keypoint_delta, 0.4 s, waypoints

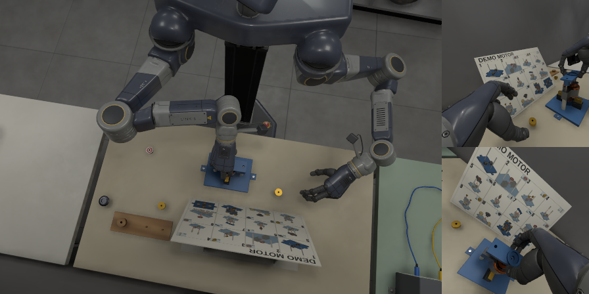R 18 989 222, 3 100 6, -16 6 -98, 32, tips 16 22 124, 24 69 126, 6 69 125, -10 43 56, -22 42 50. L 285 998 157, -62 78 5, 48 32 82, 72, tips 15 -3 125, 23 -90 125, 6 -90 126, -10 -41 66, -21 -39 60. Base. Camera 2010, -1 96 27, 100 1 0

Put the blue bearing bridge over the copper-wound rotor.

R503504501497502483502500511t502529491i498486496m500486495r500500500l500500500 L500500500t500501500m500500500r500500500l500500500 B500500500
